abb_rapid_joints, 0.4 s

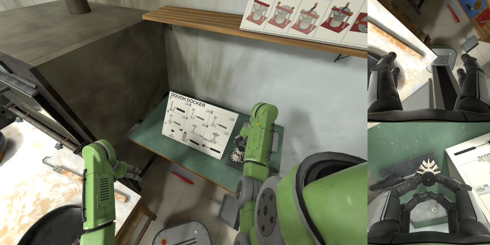R joints 34 -23 81 51 127 139 61, 410 -420 149, 0 1 -100, 85 52 0, 23, tips 18 -19 146, 18 20 147, -18 4 141, -18 -6 142. L joints 1 -46 84 69 129 136 -142, 394 201 129, 0 0 -100, 0 -100 0, 126, tips 18 74 147, 18 -74 147, -18 -74 147, -18 74 147. Torso joints 826. Base. Camera 107 -20 809, 62 -15 -77, -24 -97 0
T_ROB_R: MoveAbsJ [34.2,-22.9,80.6,50.9,126.7,139.5,60.7], vmax, fine, tool0;
T_ROB_R: g_MoveTo 22.5;
T_ROB_R: Set_thumb [18.1,-19.0,146.0];
T_ROB_R: Set_index [18.4,19.5,146.5];
T_ROB_R: Set_middle [-18.4,4.0,141.4];
T_ROB_R: Set_ring [-18.4,-6.3,142.1];
T_ROB_L: MoveAbsJ [0.7,-46.2,84.2,69.1,128.6,136.4,-142.0], vmax, fine, tool0;
T_ROB_L: g_MoveTo 126.1;
T_ROB_L: Set_thumb [18.4,74.0,146.6];
T_ROB_L: Set_index [18.4,-74.1,146.5];
T_ROB_L: Set_middle [-18.4,-74.1,146.5];
T_ROB_L: Set_ring [-18.4,74.1,146.5];
Set_torso [826.5];
Set_base [0.0,0.0,0.0];

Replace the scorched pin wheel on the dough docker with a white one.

T_ROB_R: MoveAbsJ [31.9,-24.6,85.1,46.4,129.2,136.1,13.3], vmax, fine, tool0;
T_ROB_R: g_MoveTo 7.6;
T_ROB_R: Set_thumb [18.5,-1.5,139.0];
T_ROB_R: Set_index [18.4,-7.9,134.5];
T_ROB_R: Set_middle [-18.4,-6.9,136.4];
T_ROB_R: Set_ring [-18.4,5.1,136.1];
T_ROB_L: MoveAbsJ [0.6,-46.2,84.2,69.1,128.6,136.5,-142.1], vmax, fine, tool0;
